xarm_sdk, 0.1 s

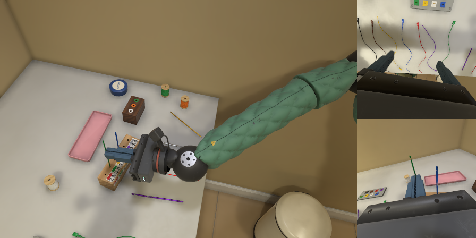R 788 -363 132, 97 18 -18, 18 -98 0, 2. L 680 -40 184, 0 0 -100, 0 -100 0, 110. Camera 539 -90 753, 17 -58 -80, -93 -37 7
right.set_servo_cartesian([788.1, -363.0, 132.4, -179.2, -79.8, 9.6])
right.set_gripper_position(12)
left.set_servo_cartesian([679.7, -40.3, 183.6, -179.9, 0.1, 0.0])
left.set_gripper_position(850)

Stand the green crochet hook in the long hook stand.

right.set_servo_cartesian([788.6, -363.3, 110.2, -179.0, -79.8, 9.5])
right.set_gripper_position(4)
left.set_servo_cartesian([680.1, -40.5, 183.2, -179.9, 0.2, 0.0])
